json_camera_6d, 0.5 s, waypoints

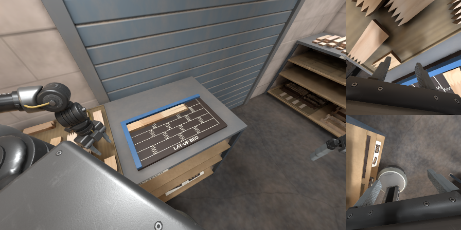R 509 155 419, 0 66 75, 88 36 -32, 110. L -321 146 629, 19 70 69, 38 -70 61, 58. Base. Head 29 49. Camera 648, 0 -66 -75
{"right": {"position": [0.509, 0.155, 0.419], "rotation": [0.482, -0.656, 0.581, 0.876, 0.362, -0.318], "gripper": 0.110}, "left": {"position": [-0.321, 0.146, 0.629], "rotation": [-0.908, -0.145, 0.394, 0.376, -0.697, 0.611], "gripper": 0.058}, "base": [0.000, 0.000, 0.000], "head": [0.502, 0.847]}

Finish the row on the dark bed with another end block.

{"right": {"position": [0.509, 0.155, 0.419], "rotation": [0.482, -0.656, 0.581, 0.876, 0.361, -0.319], "gripper": 0.110}, "left": {"position": [-0.480, 0.243, 0.540], "rotation": [-0.623, -0.282, 0.729, 0.744, -0.500, 0.443], "gripper": 0.058}, "base": [0.000, 0.000, 0.000], "head": [0.502, 0.847]}
